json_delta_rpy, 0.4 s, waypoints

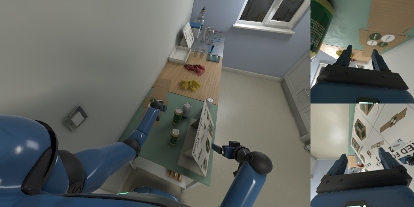R 450 -257 264, 55 17 -82, -30 95 0, 94. L 724 150 129, 64 -5 -76, 8 100 -1, 60. Base. Camera 105 22 918, 62 19 -76, 29 -96 0

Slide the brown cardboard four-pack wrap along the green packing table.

{"right": {"position": {"x": -0.2, "y": -0.1, "z": 0.1}}, "left": {"position": {"x": -39.9, "y": 61.2, "z": -56.1}, "rotation": {"roll": 0.6, "pitch": 1.5, "yaw": 4.7}}, "base": {"forward": -0.1, "left": 0.0, "turn_left": 0.0}}
